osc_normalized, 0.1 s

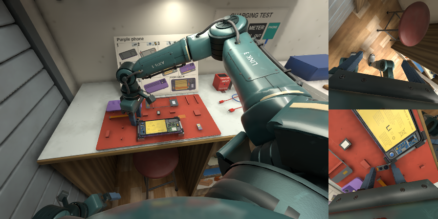R 488 -192 880, 0 1 -100, -63 78 1, 44. L 325 54 689, 10 -38 -92, 4 -92 38, 110. Base. Head -37 42. Camera 97 -50 1290, 60 -45 -67, -60 -80 0

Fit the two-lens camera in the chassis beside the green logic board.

[0.000, 0.000, 0.000, 0.000, 0.000, 0.000, 0.26, 0.000, 0.000, 0.000, 0.000, 0.000, 0.000, -1.00, 0.000, 0.000, 0.000, 0.000, 0.000]
